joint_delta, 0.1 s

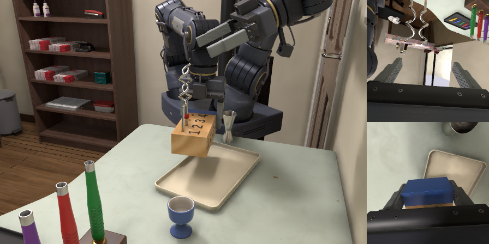R joints -58 75 17 40 -25 85 30, 336 325 898, 1 0 -100, -66 75 0, 80. L joints 20 -8 -28 95 50 69 -94, 411 434 1118, 81 -40 -43, 44 90 -1, 101. Torso joints 415. Camera 808 924 1216, -53 -76 -39, -82 57 0

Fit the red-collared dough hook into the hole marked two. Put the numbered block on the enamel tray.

R455541486454521494632490 L497503507422482541564509
